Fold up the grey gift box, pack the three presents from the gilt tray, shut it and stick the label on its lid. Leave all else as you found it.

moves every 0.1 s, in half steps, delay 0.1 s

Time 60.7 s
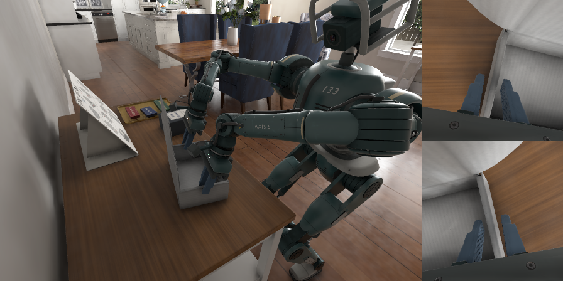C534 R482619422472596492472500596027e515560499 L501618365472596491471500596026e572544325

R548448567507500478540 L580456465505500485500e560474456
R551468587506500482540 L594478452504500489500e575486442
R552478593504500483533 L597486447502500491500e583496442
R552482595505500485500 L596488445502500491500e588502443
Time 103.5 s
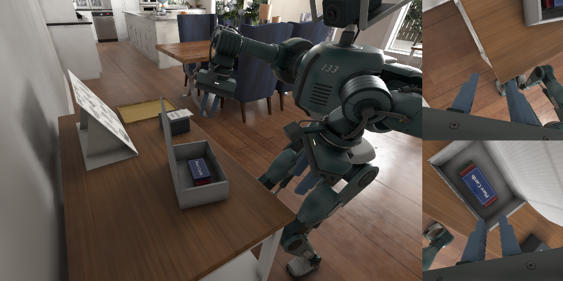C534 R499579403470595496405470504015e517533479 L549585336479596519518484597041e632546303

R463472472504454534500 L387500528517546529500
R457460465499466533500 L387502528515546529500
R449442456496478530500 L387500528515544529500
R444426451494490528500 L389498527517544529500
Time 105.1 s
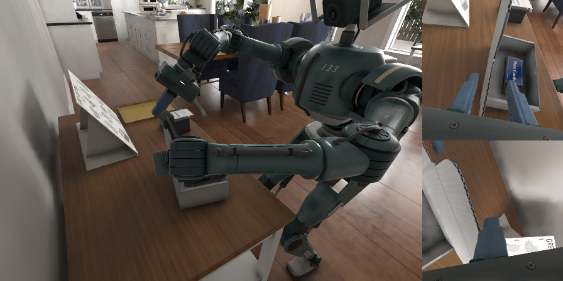C534 R466568383438577482427436478000e521532464 L483589359479561576596498528041e569555324

L488530538500500502460
L492520527
hold
hold
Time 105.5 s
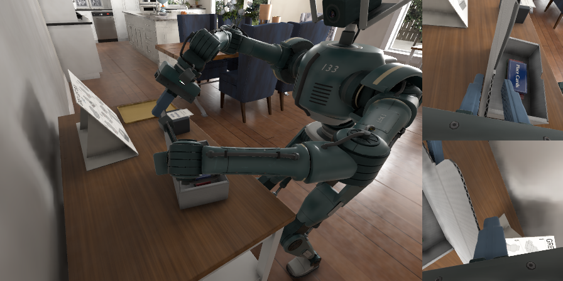C534 R466568383438577482427436478000e521532464 L481594366478561576596498528023e568558325

hold
hold
hold
hold
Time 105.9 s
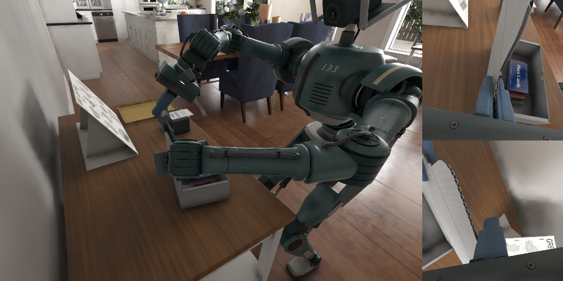C534 R466568383438577482427436478000e521532464 L481594366478561576596499529003e568558325

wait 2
R504498501
R520494506
R535492510
R542496513
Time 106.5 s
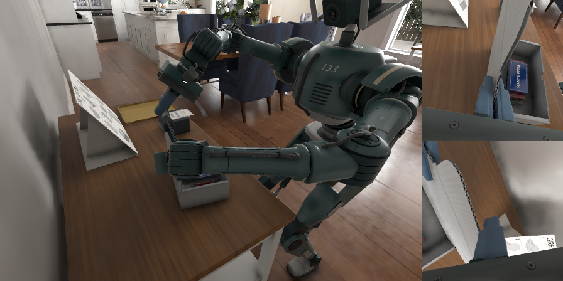C534 R468567383438576481427436478000e521532465 L481594366478561576596499529003e568558325

R542504513
R542512513
R541520511 L500500498500498498500
R538530512
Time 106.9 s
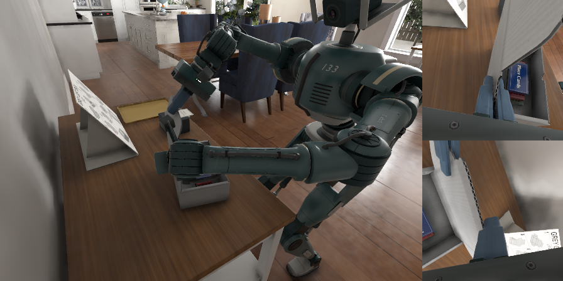C534 R477568386438576481427435478000e520530470 L481594366478561576596500528003e568558325

R531540509e496502511
R522550507e495510507
R513554505
R505558503
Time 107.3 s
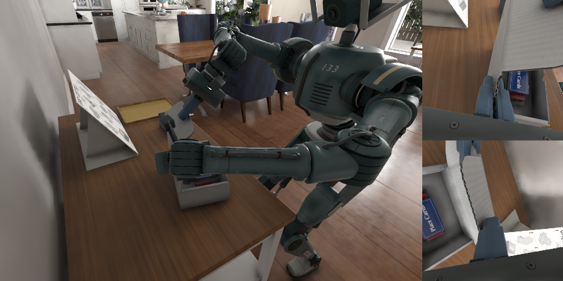C534 R483574388438576481427435478000e519531473 L481594366478561576596499528003e568559325

R496560501
R494562499
R491562498
R491560498
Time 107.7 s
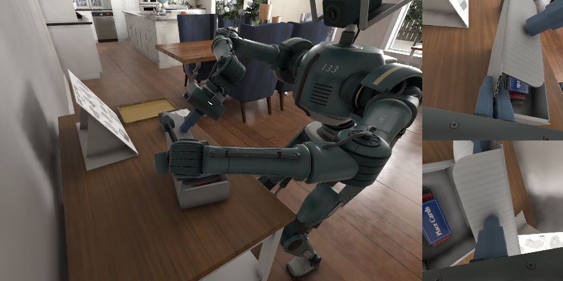C534 R483585388438576481427435478000e517536473 L481594366478561576596499529003e568559325

R487556497
R478546495
R472532492
R478518495
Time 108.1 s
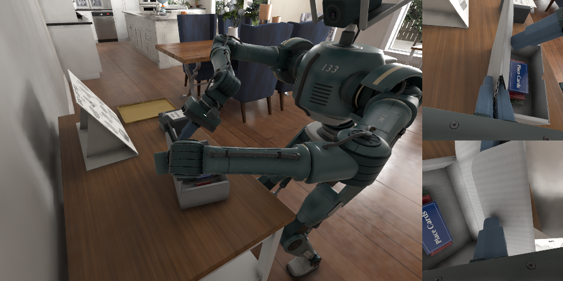C534 R480593387438576481427435478000e516541471 L481594365478561576596499529003e568559325

hold
hold
R492516500
R497512503502502498530e500498502
R525494521e499482515
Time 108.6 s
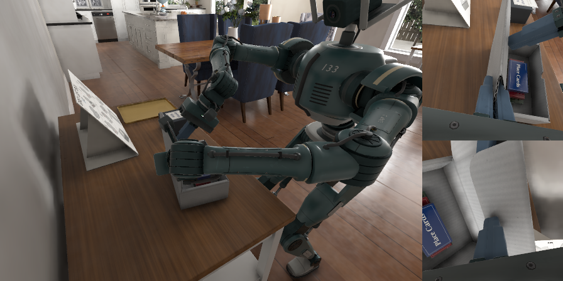C534 R479593386438576481427435478000e516542471 L481594365477561576595499530003e568559325

R553470543e497470542
R564448563500500500500e497460560
R556446573499500496500e498462574 L502500502
R522458585494496481500e498482599
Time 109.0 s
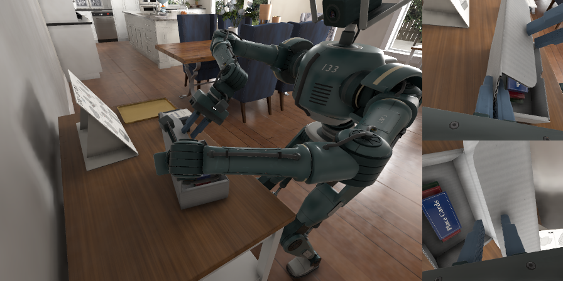C534 R488588394438576481427435478030e516536478 L481594365478561576596499529003e568558325

R488472593488492464500e499508630 L500500500500502498523
R465482598485490454500e505522630
R458484594485490454500
R451486589483490455500
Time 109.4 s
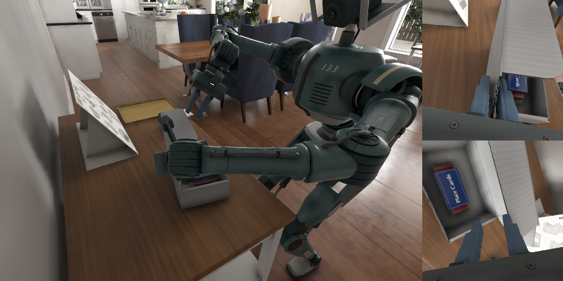C534 R488581412456586473416450479030e516536502 L481594366479561576596498528015e568558326

R443490581482490455500
R428500562483490455500
R419506541484490456500 L500500498498500500500
R424512519485490462500 L505502485489500498500
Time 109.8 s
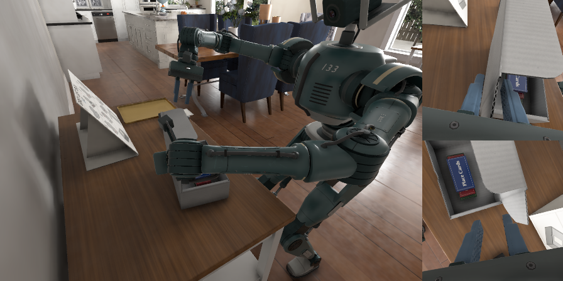C534 R476579429487591460406477477030e518544515 L481594366479562576596498528026e568558326

R435514511489492470500 L509504469480500494500
R442514505492494475500 L512502462473500492500
R458524497494496481500 L514506454467500489500
R481544482496498491500 L516506445458500487500e499458504
